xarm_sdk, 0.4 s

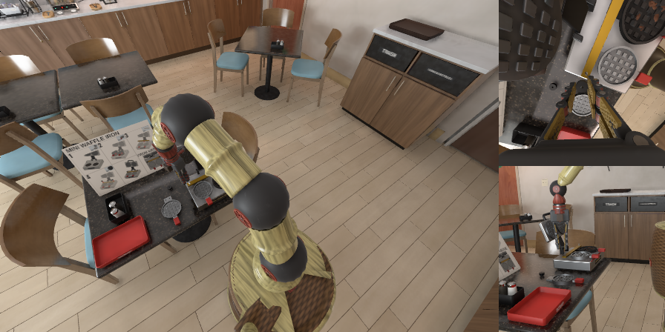R 642 14 900, 0 0 -100, -98 -21 0, 25. Camera 31 139 1732, 41 -42 -81, -71 -70 0
arm.set_servo_cartesian([641.9, 13.6, 900.5, -179.9, 0.2, -77.6])
arm.set_gripper_position(158)

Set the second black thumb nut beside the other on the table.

arm.set_servo_cartesian([653.0, 39.8, 895.3, -179.9, 0.5, -123.2])
arm.set_gripper_position(108)
